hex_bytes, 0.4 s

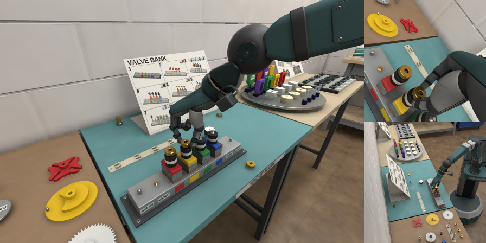R 6 239 345, 0 100 0, -87 0 49, 9, tips 14 30 125, 15 65 126, 6 45 70. Base. Camera 360, -1 47 88, 100 2 0

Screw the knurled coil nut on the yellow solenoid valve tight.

800800800800800800E0076380380589E7F8803800800800800800800
